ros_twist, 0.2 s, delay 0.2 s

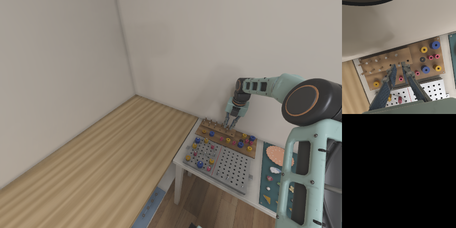R 626 234 75, 9 1 -100, 11 -99 0, 20. Base. Camera -12 185 647, 60 45 -66, 60 -80 0

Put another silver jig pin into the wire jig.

twist: {linear: {x: 0.000, y: 0.000, z: 0.000}, angular: {x: 0.00, y: 0.00, z: 0.00}}
gripper: {position: 0.020}
cmd_vel: {linear: {x: 0.000, y: 0.000}, angular: {z: 0.00}}
